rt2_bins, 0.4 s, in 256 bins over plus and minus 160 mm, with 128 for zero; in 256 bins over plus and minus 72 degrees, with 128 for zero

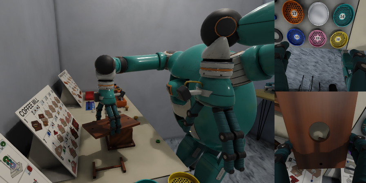R 495 68 161, 1 1 -100, -39 92 1, 117, tips 0 -69 146, 12 66 147, -12 66 147. L 312 404 251, 0 0 -100, 0 -100 0, 126, tips 0 75 145, 12 -74 147, -12 -74 147. Base. Camera 553 665 442, -28 -93 -24, -96 29 2

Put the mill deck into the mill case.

0 93 56 132 127 128 198 48 128 128 128 128 128 128 128 128 128 128 128 128 128 128 128 0 128 128 128 128 128 128 128 128 128 128 128 128
